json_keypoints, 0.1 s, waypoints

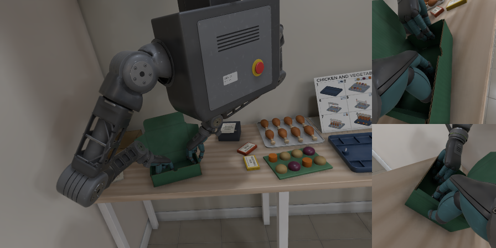R 271 -18 48, 1 3 -100, 39 92 3, 8, tips 16 38 123, 23 61 125, 6 60 125, -10 40 64. L 312 141 17, 0 1 -100, -10 100 1, 24, tips 16 -27 125, 23 -65 125, 7 -67 125, -10 -40 66. Base. Camera -523 441 680, 79 -44 -42, -55 -82 -18
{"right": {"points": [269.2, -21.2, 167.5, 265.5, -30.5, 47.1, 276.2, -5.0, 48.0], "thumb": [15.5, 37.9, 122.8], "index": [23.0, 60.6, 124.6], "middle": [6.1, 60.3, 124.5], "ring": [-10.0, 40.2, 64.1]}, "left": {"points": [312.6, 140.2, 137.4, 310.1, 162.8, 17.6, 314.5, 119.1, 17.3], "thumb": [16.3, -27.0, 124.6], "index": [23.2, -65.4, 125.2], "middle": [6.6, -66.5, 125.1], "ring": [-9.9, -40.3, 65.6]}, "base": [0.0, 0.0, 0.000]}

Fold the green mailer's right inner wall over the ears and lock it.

{"right": {"points": [268.6, -21.4, 166.9, 266.5, -27.9, 46.7, 274.3, -9.5, 47.2], "thumb": [18.7, 62.7, 112.2], "index": [22.0, 51.6, 121.6], "middle": [6.1, 52.3, 120.5], "ring": [-10.0, 40.5, 59.5]}, "left": {"points": [308.9, 141.9, 123.5, 306.5, 164.9, 3.7, 310.4, 120.2, 3.4], "thumb": [9.3, -28.7, 124.5], "index": [24.1, -69.0, 126.2], "middle": [7.1, -66.3, 125.9], "ring": [-10.3, -40.2, 66.3]}, "base": [0.0, -0.1, 0.001]}
